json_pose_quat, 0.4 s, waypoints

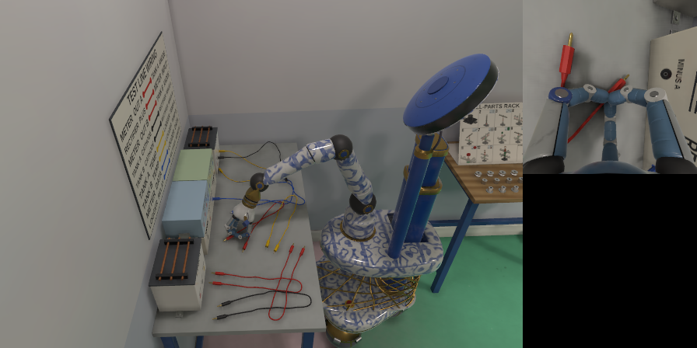R 611 157 15, 46 28 -85, 81 -52 26, 1, tips 0 -10 132, 5 2 129, -7 5 133. Base. Camera 474 1164 1134, 1 -78 -63, -100 1 -3
{"arm": {"position": [0.611, 0.157, 0.015], "rotation": [0.005, -0.827, -0.488, -0.278], "gripper": 0.001, "thumb": [0.000, -0.010, 0.132], "index": [0.005, 0.002, 0.129], "middle": [-0.007, 0.005, 0.133]}, "base": [0.000, 0.000, 0.000]}

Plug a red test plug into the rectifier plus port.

{"arm": {"position": [0.610, 0.157, 0.035], "rotation": [0.005, -0.827, -0.488, -0.279], "gripper": 0.000, "thumb": [0.000, -0.005, 0.129], "index": [0.001, 0.001, 0.127], "middle": [0.001, 0.000, 0.127]}}
